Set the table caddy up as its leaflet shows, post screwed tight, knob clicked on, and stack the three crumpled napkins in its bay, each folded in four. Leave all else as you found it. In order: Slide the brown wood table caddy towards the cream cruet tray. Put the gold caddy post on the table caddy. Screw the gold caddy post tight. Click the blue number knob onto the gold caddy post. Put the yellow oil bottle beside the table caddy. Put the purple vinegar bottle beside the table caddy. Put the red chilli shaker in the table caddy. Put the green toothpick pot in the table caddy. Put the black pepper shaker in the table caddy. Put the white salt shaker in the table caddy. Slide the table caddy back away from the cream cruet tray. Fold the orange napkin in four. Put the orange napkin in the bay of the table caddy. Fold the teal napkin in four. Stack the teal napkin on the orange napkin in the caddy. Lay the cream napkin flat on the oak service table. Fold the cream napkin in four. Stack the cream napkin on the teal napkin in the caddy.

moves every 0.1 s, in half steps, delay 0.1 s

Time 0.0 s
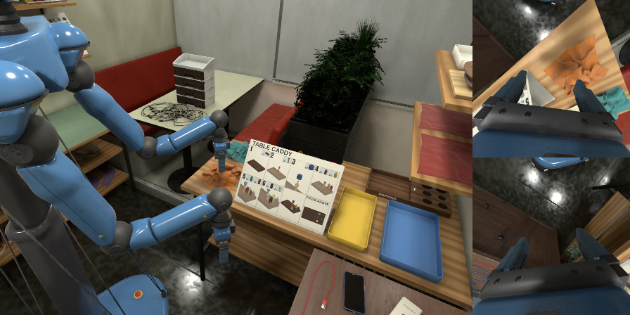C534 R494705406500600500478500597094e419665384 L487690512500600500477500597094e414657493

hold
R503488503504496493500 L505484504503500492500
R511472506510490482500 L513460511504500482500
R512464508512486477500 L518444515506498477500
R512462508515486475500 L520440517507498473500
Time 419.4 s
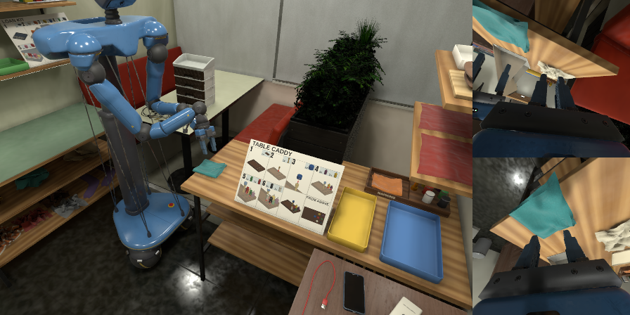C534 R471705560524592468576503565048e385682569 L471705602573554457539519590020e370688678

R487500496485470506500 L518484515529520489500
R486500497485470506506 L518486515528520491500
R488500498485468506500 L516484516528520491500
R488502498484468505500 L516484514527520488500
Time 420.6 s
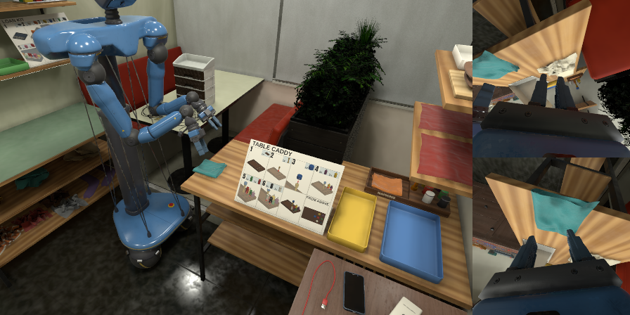C534 R464706559541583461515536592060e368690568 L482695611567563462572456554020e378692665

R493504502486470504500 L516486510525524494500
R493504502486468504500 L516486510525524494500
R491506501485468506500 L514486509525524494500
R491506501485470506500 L513486506525524496500
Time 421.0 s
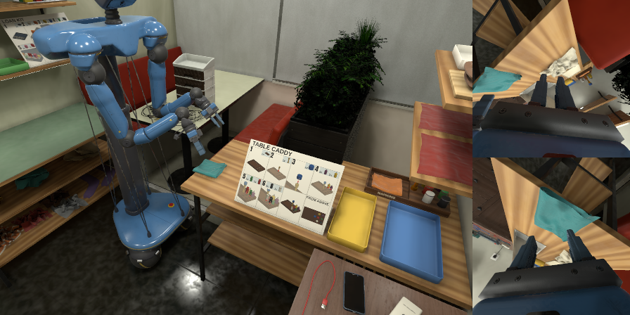C534 R462707559547580462492547588060e362691567 L486692613564567463577444530020e385693661

R492506504486470504500 L514486509525524496500
R494506504486470504500 L516488510525524496500
R492508504484470503500 L515488507525526496500
R492508504484470503500 L515488507525526496500
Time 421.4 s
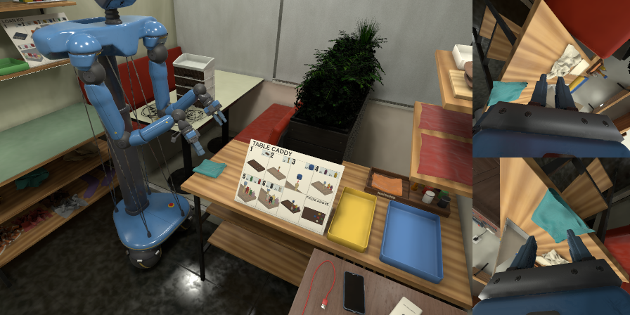C534 R461709560553578465470555578060e357692566 L489689615560572465578438504020e393694658

R490508505485468506500 L514488509525524494500
R492508506485468506500 L512488508525524494500
R489510507486470504500 L513488506525524496500
R489510507486470504500 L513490504522522497500
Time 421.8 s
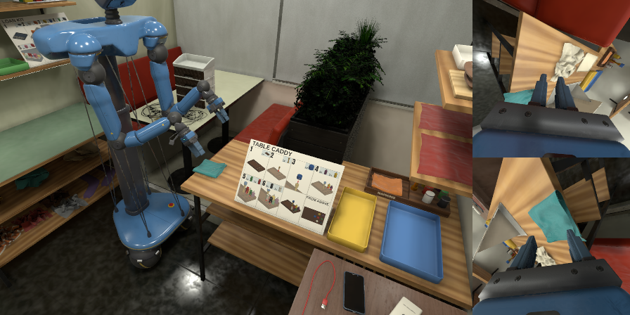C534 R459711561558576470451562561060e351693565 L492687617556576468574436477020e401693655

R490510505485470506500 L509494503513514498500
R490510505485470506500
R487512506486468504500 L499498502
R487512506485470501500 L497498501501500498500
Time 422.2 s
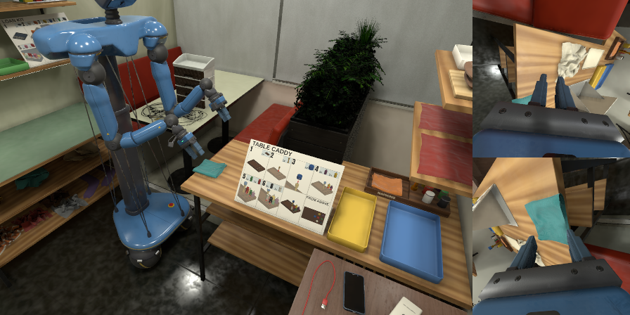C534 R457713562562575475436566541060e345694564 L494685617554579470569439462020e406693653

R485514506486482497500
R485520506487496489500 L500500500500500500500
R485532508487510483500
R484542509489518477500 L500500500
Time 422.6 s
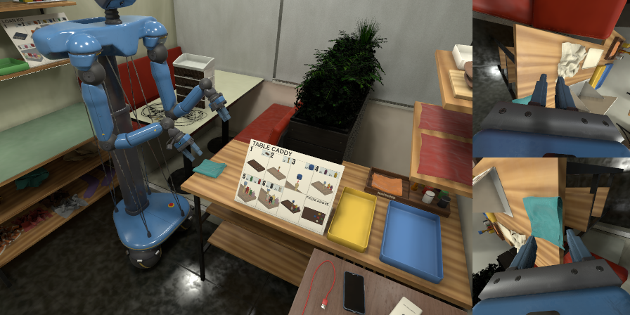C534 R453718564568569475435573524060e336694562 L494685617554579470569438462020e406693653

R484548511490520473500
R483548513491518476500
R489528509494512485500
R497508501
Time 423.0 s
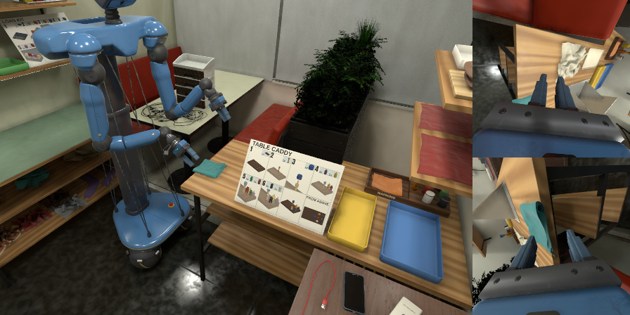C534 R450727566574555461451583525060e332693560 L494685617554579470569438462020e406693653

hold
hold
hold
hold
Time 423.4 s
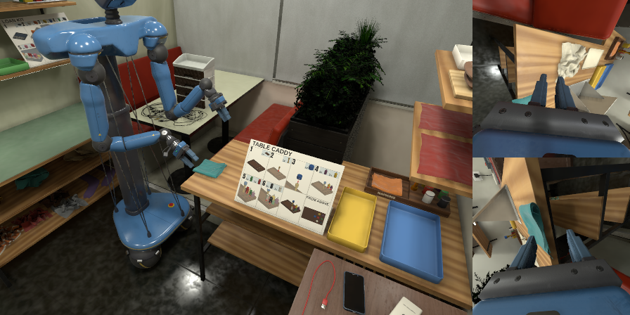C534 R450728566574553459453585526060e332693560 L494685617554579470569438462020e406693653

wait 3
R508504496499500497494
R517506493497500495500
R522506492497500495500
R522502491
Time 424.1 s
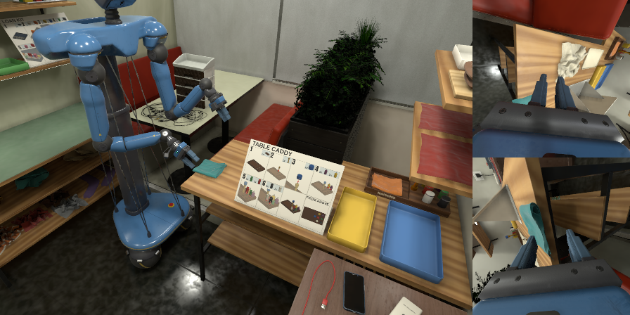C534 R451729565575551459455586525054e333693560 L494685617554579470569438462020e406693653

R520500490
R521500488498500499500
R521500488
R518500489
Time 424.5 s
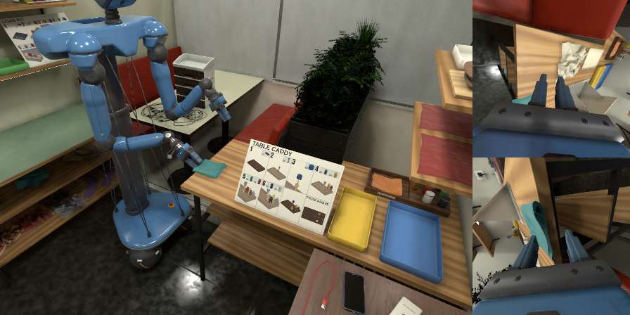C534 R456729563576550458456587524054e337694562 L494685617554579470569438462020e406693653

R511498493
hold
L499498502
hold
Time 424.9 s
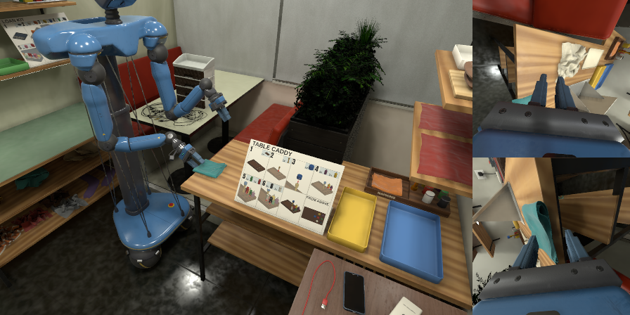C534 R459729561576550458456587524054e338694562 L494685617554579470569438462020e406693653

hold
hold
R503496499500500500470
R503494497500500500460
R503492497500500500460
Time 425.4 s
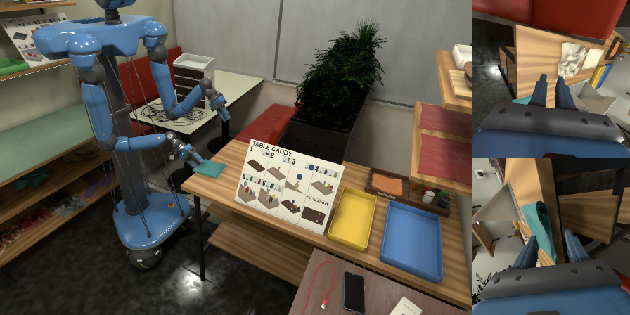C534 R459729561576550458456587524054e339694562 L494685618554579470569438462020e406693653

R503492499500500500460
R503494499500500500460 L500500500
R501496498500500500465
R500498500
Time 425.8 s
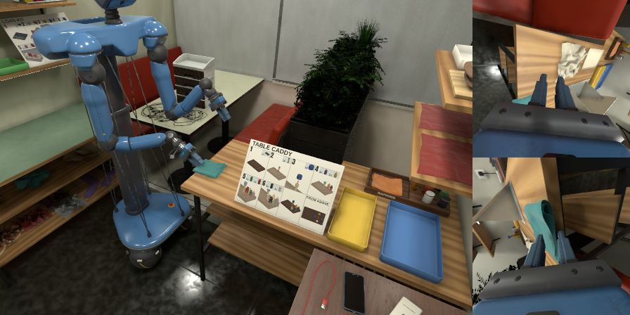C534 R460727561576550458456587524020e339694563 L494685618554579470569438462020e406693653

hold
hold
hold
hold
